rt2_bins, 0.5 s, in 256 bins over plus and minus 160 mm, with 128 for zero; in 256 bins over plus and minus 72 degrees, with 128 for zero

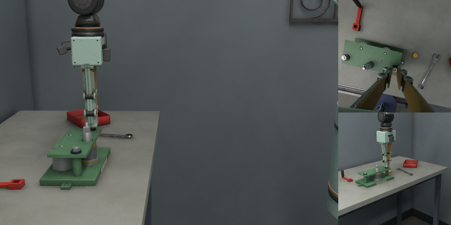R 489 -705 115, 0 0 -100, -76 -65 0, 16. Base. Camera 1315 198 440, -78 -58 -25, -60 80 0

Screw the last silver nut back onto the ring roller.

0 128 128 128 128 128 50 239 128 128 128
